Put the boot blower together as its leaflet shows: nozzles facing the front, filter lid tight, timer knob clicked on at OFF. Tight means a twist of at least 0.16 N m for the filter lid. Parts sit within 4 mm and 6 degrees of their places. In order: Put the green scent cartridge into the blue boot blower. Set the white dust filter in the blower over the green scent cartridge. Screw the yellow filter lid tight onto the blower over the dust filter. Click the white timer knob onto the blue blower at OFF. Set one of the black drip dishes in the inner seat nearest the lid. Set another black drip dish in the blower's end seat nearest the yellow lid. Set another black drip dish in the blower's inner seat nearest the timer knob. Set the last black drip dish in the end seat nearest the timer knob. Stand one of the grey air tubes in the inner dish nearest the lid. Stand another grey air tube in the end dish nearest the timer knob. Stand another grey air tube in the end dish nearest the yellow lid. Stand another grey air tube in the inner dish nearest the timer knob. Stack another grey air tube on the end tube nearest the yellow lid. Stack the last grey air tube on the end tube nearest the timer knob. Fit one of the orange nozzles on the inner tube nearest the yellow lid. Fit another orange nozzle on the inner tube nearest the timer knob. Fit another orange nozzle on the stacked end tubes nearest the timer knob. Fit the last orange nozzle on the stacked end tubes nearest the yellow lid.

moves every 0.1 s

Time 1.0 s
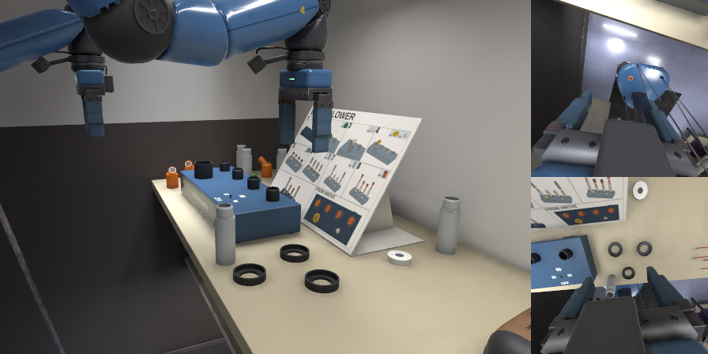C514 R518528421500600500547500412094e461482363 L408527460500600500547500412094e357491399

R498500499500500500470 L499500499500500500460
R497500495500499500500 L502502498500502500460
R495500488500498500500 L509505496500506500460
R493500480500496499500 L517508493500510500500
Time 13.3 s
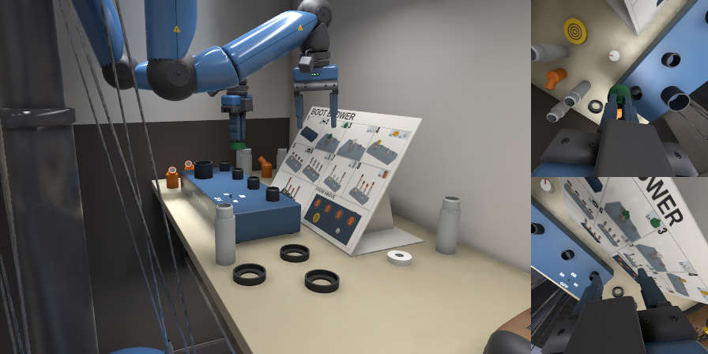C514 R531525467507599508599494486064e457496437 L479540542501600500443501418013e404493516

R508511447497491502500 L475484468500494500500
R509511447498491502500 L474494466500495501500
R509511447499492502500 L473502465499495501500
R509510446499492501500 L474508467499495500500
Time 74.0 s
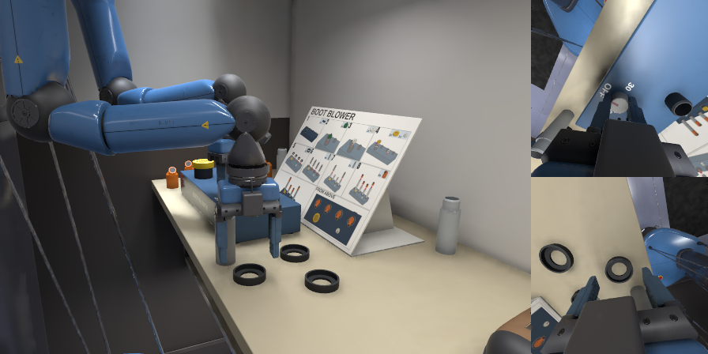C514 R494573403501600500402501479079e414511403 L482563465500600500566500575030e410509499

L500510500
L500514500
L500516500
L500516501
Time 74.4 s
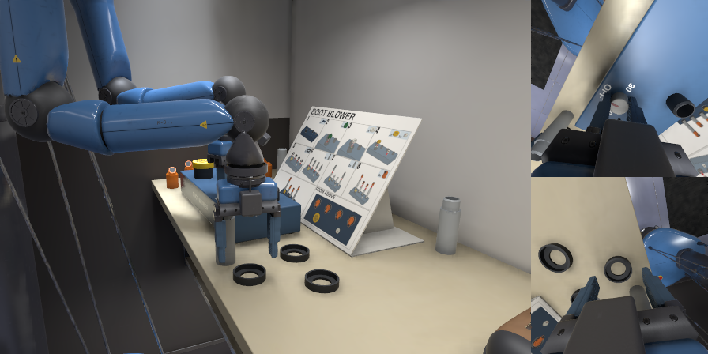C514 R494572403501600500402501479079e414511403 L482564465501600499566500575031e410509499

L500516501
L500515501
hold
hold
hold
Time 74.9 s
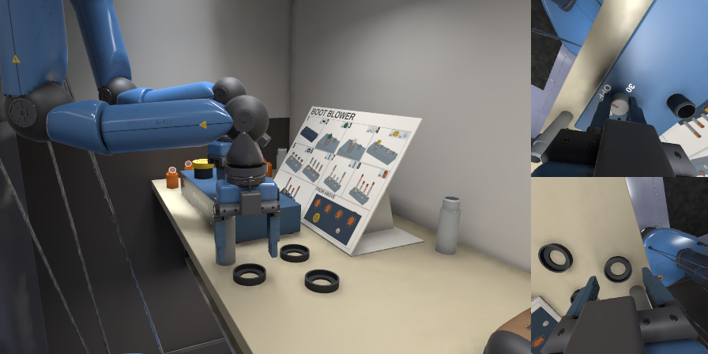C514 R494572403501600500402501479079e414511403 L482565465500600500566500575030e410509499

L500513501
L500512501
L500509501
L500506501
L500504501
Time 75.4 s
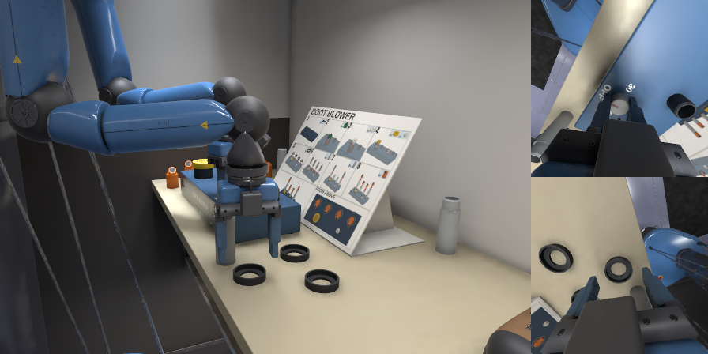C514 R494573403501600500402501479079e414511403 L482565465500600500566500575030e410509499

L500501501
L500499501
L500498501
hold
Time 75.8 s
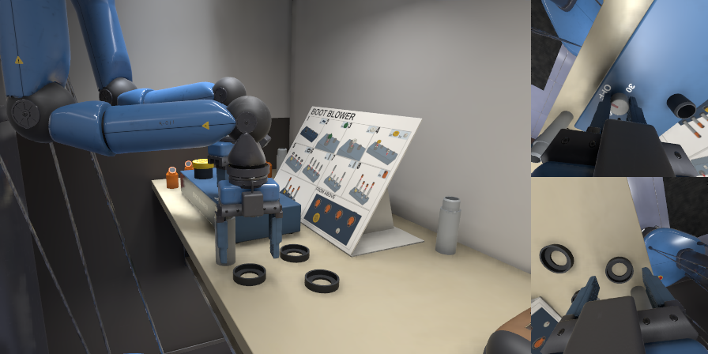C514 R494573403501600500402500479079e414511403 L482565465500600500566500575030e409509499

hold
R500505500 L500498501500500500515
R500511501
R500513501
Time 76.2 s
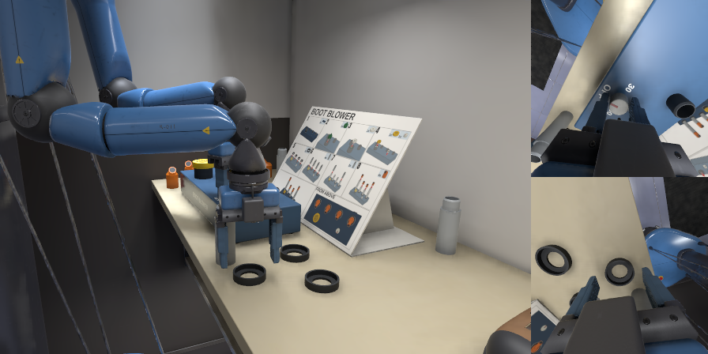C514 R494576403500600500402500479079e414511403 L482564465500600500566500575045e409509499

R499513501
R500512500
R500511500500500501474
R500508500
